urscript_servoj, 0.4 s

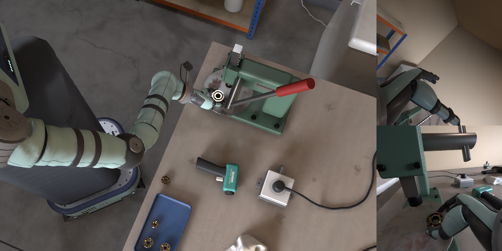R joints 43 23 -72 65 147 85 -36, 571 -175 52, 71 20 -67, 26 -96 0, 22, tips 14 14 104, 13 61 106, 5 38 53. L joints 111 67 -42 126 -136 80 -37, 333 13 792, 30 -95 3, -95 -30 13, 81, tips 13 10 103, 18 -89 104, 3 -89 105. Torso joints 433. Camera 281 -597 1230, 13 30 -95, 92 -40 0
servoj([0.7560, 0.4018, -1.2548, 1.1316, 2.5688, 1.4806, -0.6211]) # right
rq_move(184) # right
set_thumb([0.014, 0.014, 0.104]) # right
set_index([0.013, 0.061, 0.106]) # right
set_middle([0.005, 0.038, 0.053]) # right
servoj([1.9389, 1.1744, -0.7365, 2.1941, -2.3765, 1.3935, -0.6478]) # left
rq_move(0) # left
set_thumb([0.013, 0.010, 0.103]) # left
set_index([0.018, -0.089, 0.104]) # left
set_middle([0.003, -0.089, 0.105]) # left
set_torso([0.433])

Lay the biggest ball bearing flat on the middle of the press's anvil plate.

servoj([0.7536, 0.2618, -1.0698, 0.8904, 2.5201, 1.3104, -0.6660]) # right
rq_move(233) # right
set_thumb([0.015, 0.030, 0.101]) # right
set_index([0.015, 0.046, 0.102]) # right
servoj([1.9386, 1.1749, -0.7363, 2.1969, -2.3779, 1.3943, -0.6458]) # left
